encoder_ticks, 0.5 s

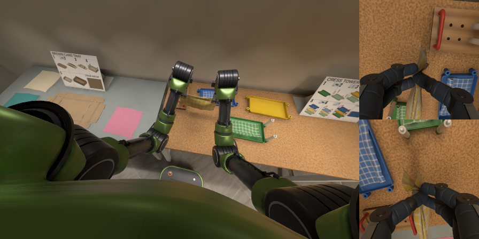R joints -17 22 114 -12 -97 -167, 576 -94 261, 0 0 -100, -100 4 0, 0, tips 0 4 141, 12 11 144, -12 11 146. L joints -17 22 114 -12 -97 -167, 577 96 260, 0 0 -100, 100 4 0, 0, tips 0 0 140, 12 -10 144, -12 -12 143. Torso joints 709. Base. Camera 97 14 845, 45 10 -89, 22 -97 0
1853,2297,3342,1907,944,152,0,0,4,141,12,11,144,-12,11,146,1857,2297,3341,1910,945,148,0,0,0,140,12,-10,144,-12,-12,143,709,0,0,2048

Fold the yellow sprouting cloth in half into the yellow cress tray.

1866,2338,3298,1912,947,148,0,0,24,125,12,-7,136,-12,-13,133,1863,2340,3298,1910,945,148,0,0,-18,127,12,8,135,-12,5,136,709,0,0,2048
